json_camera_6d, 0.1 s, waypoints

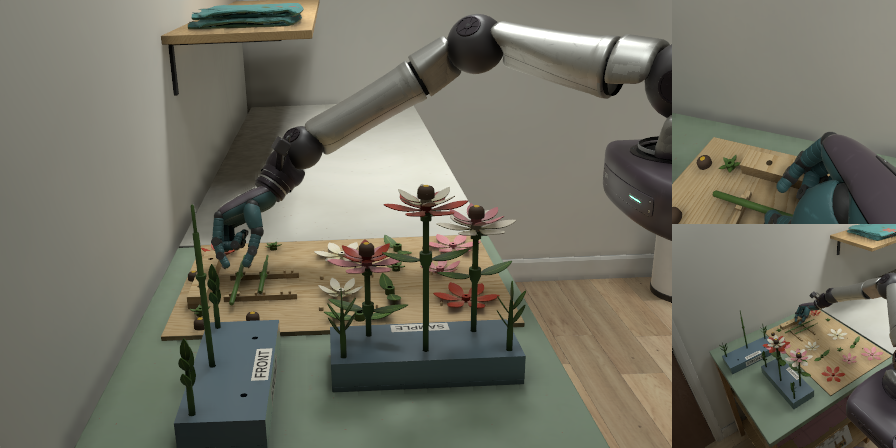R -168 61 1266, 4 95 -30, -100 4 1, 9, tips 15 30 124, 15 64 125, 6 43 74, -10 40 66, -21 39 60. Base. Camera 532, -4 -94 -33
{"arm": {"position": [-0.168, 0.061, 1.266], "rotation": [-0.021, -0.298, -0.954, -0.999, 0.040, 0.009], "gripper": 0.009, "thumb": [0.015, 0.030, 0.124], "index": [0.015, 0.064, 0.125], "middle": [0.006, 0.043, 0.074], "ring": [-0.010, 0.040, 0.066], "little": [-0.021, 0.039, 0.060]}, "base": [0.000, 0.000, 0.000]}

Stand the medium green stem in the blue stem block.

{"arm": {"position": [-0.167, 0.091, 1.276], "rotation": [-0.021, -0.299, -0.954, -0.999, 0.040, 0.009], "gripper": 0.008, "thumb": [0.016, 0.030, 0.124], "index": [0.014, 0.065, 0.125], "middle": [0.006, 0.043, 0.073], "ring": [-0.010, 0.039, 0.065], "little": [-0.021, 0.039, 0.060]}, "base": [-0.001, 0.000, 0.000]}
